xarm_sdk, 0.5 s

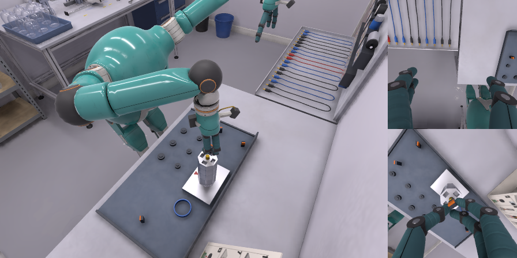R 567 -238 218, 7 -1 -100, 74 -67 6, 1, tips 0 -11 145, 12 13 147, -12 2 144. L 485 348 301, 0 0 -100, 0 -100 0, 126, tips 0 75 145, 12 -74 147, -12 -74 147. Base. Camera 748 -564 728, -38 54 -76, 83 55 -2
right.set_servo_cartesian([566.7, -237.8, 217.7, 176.7, -2.2, 48.1])
right.set_gripper_position(8)
right.move_thumb(0.0, -10.7, 145.0)
right.move_index(11.5, 13.4, 147.1)
right.move_middle(-11.5, 1.7, 144.4)
left.set_servo_cartesian([484.8, 348.3, 301.0, 179.9, 0.0, 0.1])
left.set_gripper_position(850)
left.move_thumb(0.0, 75.1, 145.5)
left.move_index(11.5, -74.1, 146.5)
left.move_middle(-11.5, -74.1, 146.5)
base.move(0.0, 0.0, 0.0)

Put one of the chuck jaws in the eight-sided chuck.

right.set_servo_cartesian([559.8, -265.4, 193.4, 176.6, -1.4, 55.1])
right.set_gripper_position(0)
right.move_thumb(0.0, -4.4, 142.2)
right.move_index(11.5, 3.3, 143.5)
right.move_middle(-11.5, 2.1, 144.3)
left.set_servo_cartesian([484.9, 348.4, 300.9, 180.0, 0.0, 0.1])
base.move(-0.1, -0.1, 0.0)
